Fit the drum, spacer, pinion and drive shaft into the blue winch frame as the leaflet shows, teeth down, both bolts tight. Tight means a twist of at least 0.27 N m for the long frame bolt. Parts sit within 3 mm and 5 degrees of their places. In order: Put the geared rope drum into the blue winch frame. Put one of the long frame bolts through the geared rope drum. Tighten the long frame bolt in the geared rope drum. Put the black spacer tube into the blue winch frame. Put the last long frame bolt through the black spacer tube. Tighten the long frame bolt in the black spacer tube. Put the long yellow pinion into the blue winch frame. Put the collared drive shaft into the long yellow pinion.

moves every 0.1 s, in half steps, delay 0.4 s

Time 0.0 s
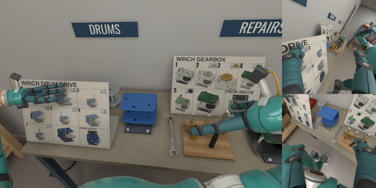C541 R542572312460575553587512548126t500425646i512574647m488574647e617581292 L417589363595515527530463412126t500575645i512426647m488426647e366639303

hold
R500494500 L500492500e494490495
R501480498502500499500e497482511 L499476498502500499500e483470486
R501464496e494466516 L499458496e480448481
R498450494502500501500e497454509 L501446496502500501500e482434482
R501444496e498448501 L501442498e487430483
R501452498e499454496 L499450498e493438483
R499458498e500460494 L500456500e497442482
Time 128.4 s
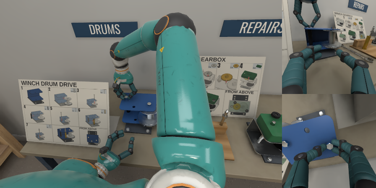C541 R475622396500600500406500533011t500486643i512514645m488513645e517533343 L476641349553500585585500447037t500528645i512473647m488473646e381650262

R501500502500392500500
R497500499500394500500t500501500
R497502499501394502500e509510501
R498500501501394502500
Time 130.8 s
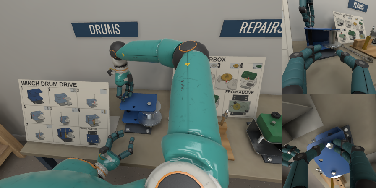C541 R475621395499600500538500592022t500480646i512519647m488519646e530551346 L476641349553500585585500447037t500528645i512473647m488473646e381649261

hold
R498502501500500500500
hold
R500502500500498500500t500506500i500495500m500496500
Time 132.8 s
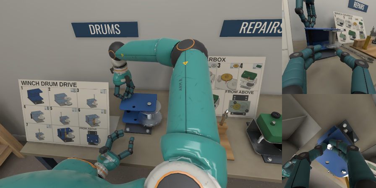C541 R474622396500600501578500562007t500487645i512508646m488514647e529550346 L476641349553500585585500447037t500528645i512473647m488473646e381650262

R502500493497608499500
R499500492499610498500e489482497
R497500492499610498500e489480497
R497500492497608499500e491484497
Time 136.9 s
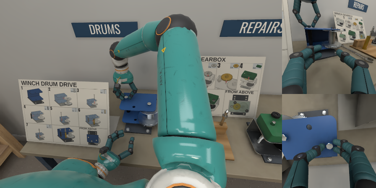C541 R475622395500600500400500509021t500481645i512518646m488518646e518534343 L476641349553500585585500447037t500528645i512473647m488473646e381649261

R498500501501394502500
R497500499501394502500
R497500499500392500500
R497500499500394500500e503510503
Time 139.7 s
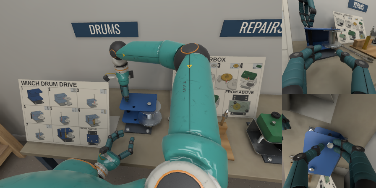C541 R475621395500600500480500598023t500480646i512519646m488519647e531553346 L476641349553500585585500447037t500528645i512473647m488473646e381650262

R499506498499550498500t500506500i500496500m500498500
R500500500t500506500i500501500m500501500
Rt500503498i500498499m500497499
R500500500500508500500t500506496i500495498m500493497
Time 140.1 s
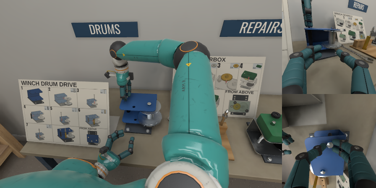C541 R475621395499600500523500597013t500485646i512516646m488515647e530551346 L476641349553500585585500447037t500528645i512473647m488473646e381649262

R501500502500546500500t500510495i500491497m500490497
R501500502500588500500t500510495
R500500500500606500500i500492497
R500500500499610498500i500493498m500495498e493482498
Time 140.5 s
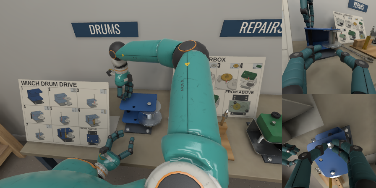C541 R474622395500600500544500590010t500488646i512515647m488515647e529551346 L476641349553500585585500447037t500528645i512473647m488473646e381649261

R500500500499610498500m500495498
R502500499499610498500
R502498499499612498500t500511496i500492497
R502500499499612498500
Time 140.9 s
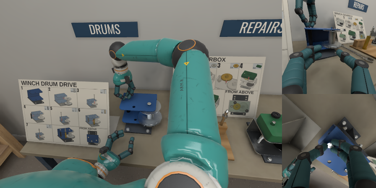C541 R474622395499600500584500554007t500489645i512514646m488511646e529550346 L476641349553500585585500447037t500528645i512473647m488473646e381649261

R501500497500612500500
R501500497500612500500t500511495i500493497m500494497e492482496
R501500497499612498500
R501500496499612498500
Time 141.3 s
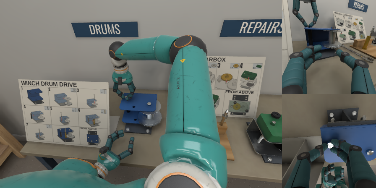C541 R474622396500600500597500474007t500488645i512513646m488511646e527547346 L476641349553500585585500447037t500528645i512473647m488473646e381650262

R501500496499612498500
R501500496498610501500
R501500496498610501500
R501500496497610499500e486480496
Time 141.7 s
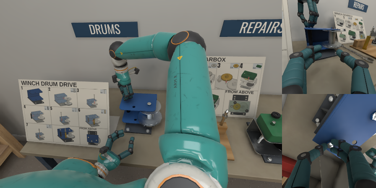C541 R474622396500600501545501411007t500488646i512513646m488510645e525544345 L476641349553500585585500447037t500528645i512473647m488473646e381649261

R500500494497612499500
R500500494499612498500
R500500494500610500500
R498500494500610500500
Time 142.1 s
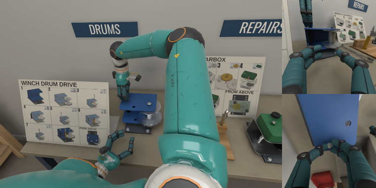C541 R475622396499600501465501406007t500488646i512513646m488510645e524541345 L476641349553500585585500447037t500528645i512473647m488473646e381649261

R498498494498610501500
R498498494498604501500
R497498497500566500500
hold
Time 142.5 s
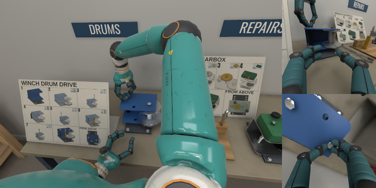C541 R475622396500600501407500463006t500488645i512513646m488510645e521537344 L476641349553500585585500447037t500528645i512473647m488473646e381650262

hold
hold
Rt500509496i500494498m500495498
Rt500502498i500499499m500500499
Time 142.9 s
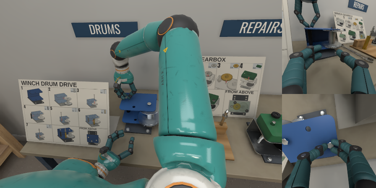C541 R475622396500600501405500531006t500489645i512513646m488511646e519534343 L476641349553500585585500447037t500528645i512473647m488473646e381650262

Rt500494500i500504501m500506501
Rt500492500i500506500m500508501
Rt500492500m500508501
Rt500495500i500503500
R502502499t500499500m500502500
hold
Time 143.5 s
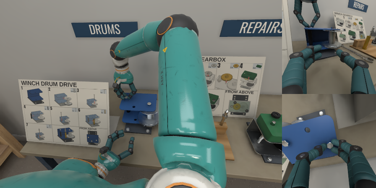C541 R475622396500600501405499532012t500485645i512515646m488513646e519534343 L476641349553500585585500447037t500528645i512473647m488473646e381650262

R500500500500476500500
R498498501500434500500
R499496503500404500500e509512503
R501498502500394500500
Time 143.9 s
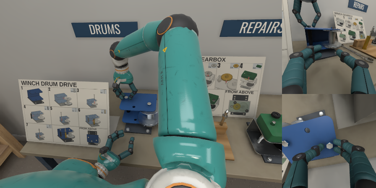C541 R475622395500600501405499532023t500479645i512519646m488519646e519534343 L476641349553500585585500447037t500528645i512473647m488473646e381650262

R498498501499394503500
R498500501498394501500
R498500501500394500500
R498500501501392502500
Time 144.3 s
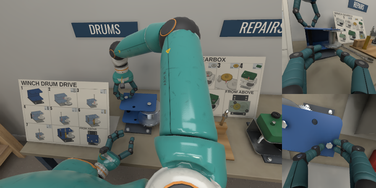C541 R475621396500600501402500480022t500480645i512519646m488519646e520535343 L476641349553500585585500447037t500528645i512473647m488473646e381650262

R500500500501392502500
R500500500500394500500e505510503
R497500499500394500500
R496498499501392502500
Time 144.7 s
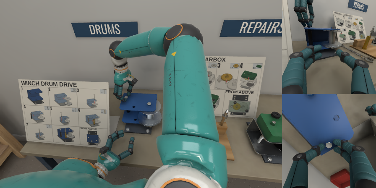C541 R474621396500600500455500411022t500480645i512519646m488519646e524540345 L476641349553500585585500447037t500528645i512473647m488473646e381650261

R499500498501392502500
R501502497500394500500
R499500498500392500500
R499500498501392502500e505508503
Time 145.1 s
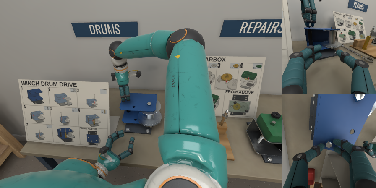C541 R474621396500600500523500403022t500480645i512519646m488519646e525542345 L476641349553500585585500447037t500528645i512473647m488473646e381650262

R499500498501394502500
R501498497500394500500
R502500499500394500500
R500500500500392500500
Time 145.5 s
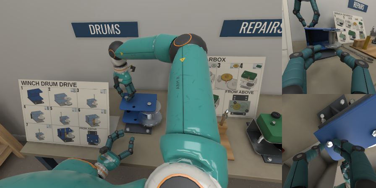C541 R474621395500600500586500450022t500480645i512519646m488519646e527546346 L476641349553500585585500447037t500528645i512473647m488473646e381650262

R500500500500392500500
R501500497499394503500e504506501
R502500499499394503500
R502498499501392502500
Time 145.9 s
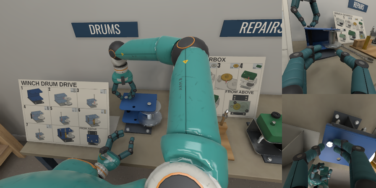C541 R474621395500600501596500527022t500480645i512519646m488519646e529548346 L476641349553500585585500447037t500528645i512473647m488473646e381650262

R502500499500392500500
R501500502500394500500
R501500502500418500500
R500502500500460500500
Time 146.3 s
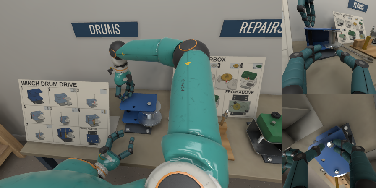C541 R474621395499600500547500588022t500480645i512519646m488519646e530550346 L476641349553500585585500447037t500528645i512473647m488473646e381650262

hold
R500500500
hold
R500500500t500504500i500496500m500495500
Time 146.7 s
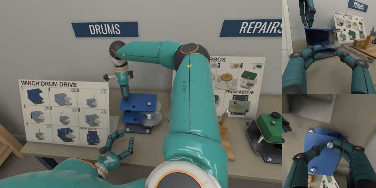C541 R475621395500600500482500598022t500480645i512519646m488519646e531553346 L476641349553500585585500447037t500528645i512473647m488473646e381650262

R500504500
Rt500504500i500496500
Rt500504500i500496500m500495500
R500500500t500504500i500496500m500495500
Rt500504500i500496500m500495500
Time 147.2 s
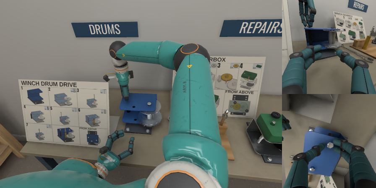C541 R475621395500600500481500598019t500482645i512517646m488517646e531553346 L476641349553500585585500447037t500528645i512473647m488473646e381650262

R500500500500524500500t500504500i500495500m500494500
R499500498500568500500t500499500i500495500m500494499e497488499
R499502498500598500500i500494500m500499499
R499502498500606500500i500493499m500499499
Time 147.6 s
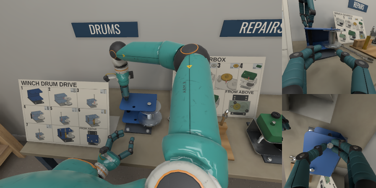C541 R475622395500600500481500598010t500486645i512514647m488513647e531553346 L476641349553500585585500447037t500528645i512473647m488473646e381650262

R499502498499606498500i500492499
R499502496499606498500t500504499i500496498m500495498
R499502496497606499500t500508497i500494497m500492497e493486498
R499502496498606501500t500512495i500491495m500489496
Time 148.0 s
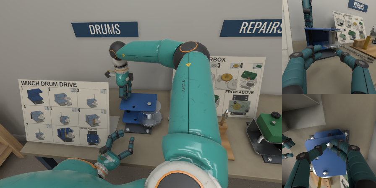C541 R474621395499600501534500594009t500486646i512512648m488512647e530551346 L476641349553500585585500447037t500528645i512473647m488473646e381650262

R499500496500606500500
R499500496499608498500i500490496m500491497
R499502496497606499500t500508497m500493497
R499504496497606499500t500503499i500495498m500497499e491486499
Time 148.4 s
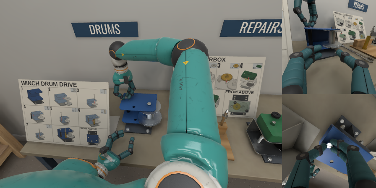C541 R474622396500600500591500542007t500487645i512511647m488511647e529549346 L476641349553500585585500447037t500528645i512473647m488473646e381650262

R497506497500606500500i500495498
R497506497499608498500
R497506499497608499500t500501500i500494498m500497499
R497506499498606501500t500503499i500493497
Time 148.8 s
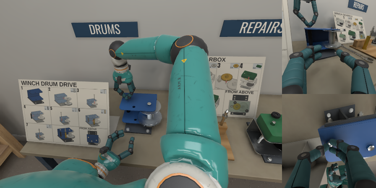C541 R474621396500600501593501464000t500493643i512509647m488507645e528547346 L476641349553500585585500447037t500528645i512473647m488473646e381650262

R499506498500606500500m500496498
R499506498499608498500t500504499i500492497e487484498
R500506500499608498500
R500506500500608500500
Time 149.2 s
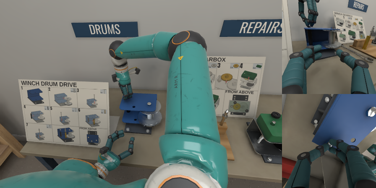C541 R474621396500600500539500408000t500492643i512509647m488506645e526544345 L476641348553500585585500447037t500528645i512473647m488473646e381650262

R502506499498606501500
R502506499497606499500
R502506499499606498500e484482495
R503506497499606498500
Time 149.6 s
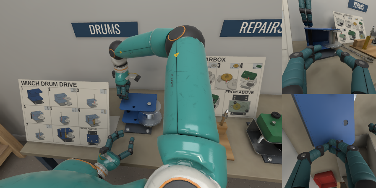C541 R474621396500600501459501409000t500492643i512508646m488506645e524540345 L476641348553500585585500447037t500528645i512473647m488473646e381650262

R503506497500606500500
R503506497498608501500
R503506497497584499500
R503506497497540499500
